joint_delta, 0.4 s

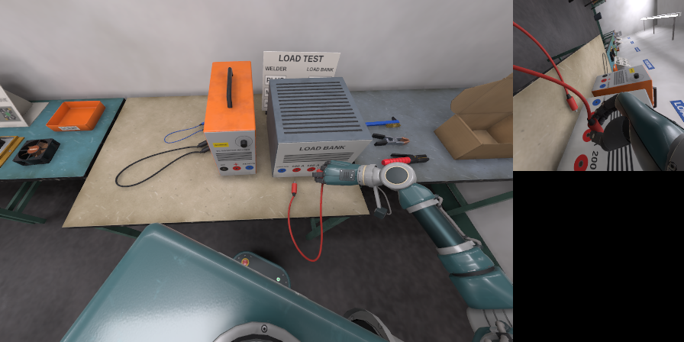R joints 34 50 -49 103 101 -55 -100, 481 -70 116, 43 34 -84, -44 89 14, 15, tips 14 32 125, 23 62 126, 7 62 126, -10 43 55, -22 42 51. Torso joints 766. Base. Head 24 60. Camera 114 23 671, 45 21 -87, 41 -91 0

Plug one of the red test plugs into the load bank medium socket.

R485473489467487512475485t504529488i498485494m498484492r500499500l501499501
